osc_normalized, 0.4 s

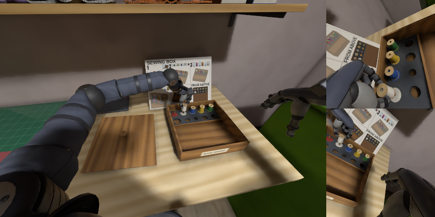R 494 -225 1036, 0 0 -100, 94 34 0, 96, tips 15 -12 123, 21 106 124, 4 106 125, -13 107 122, -28 104 102. L 639 85 887, 0 0 -100, -85 53 0, 13, tips 16 -27 124, 15 -66 126, 7 -45 62, -10 -43 56, -22 -42 51. Base. Head 20 42. Camera 129 29 1308, 70 25 -67, 34 -94 0

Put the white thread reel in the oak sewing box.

[0.000, 0.000, 0.000, 0.000, 0.000, 0.000, -1.00, 0.000, 0.000, 0.000, 0.000, 0.000, 0.000, 0.000, 0.000, 0.000, 0.000, 0.000, 0.000, 0.000, 0.000, 0.000, 0.000, 0.001, -0.068, 0.000, 0.000, 0.000, 1.00, 0.000, 0.000, 0.000, 0.000, 0.000, 0.000, 0.000, 0.000, 0.000, 0.000, 0.000, 0.000, 0.000, 0.000, 0.000, 0.000, 0.000, 0.000, 0.000, 0.000]
